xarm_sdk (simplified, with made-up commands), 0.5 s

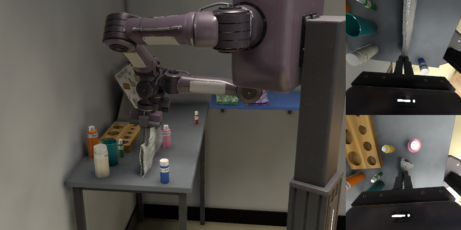R 567 -54 130, 13 -3 -99, -88 -46 -10, 4. L 484 106 129, 9 5 -99, -88 -47 -10, 4. Base. Camera -411 1115 688, 57 -76 -32, -80 -60 -2
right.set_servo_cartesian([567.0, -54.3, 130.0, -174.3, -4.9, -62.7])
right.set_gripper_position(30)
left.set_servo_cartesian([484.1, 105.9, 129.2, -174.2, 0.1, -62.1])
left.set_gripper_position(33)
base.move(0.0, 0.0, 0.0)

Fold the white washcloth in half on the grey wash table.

right.set_servo_cartesian([537.4, -70.6, 117.6, -174.3, -5.0, -62.7])
right.set_gripper_position(0)
left.set_servo_cartesian([453.0, 89.4, 116.7, -173.7, 0.1, -62.1])
left.set_gripper_position(0)
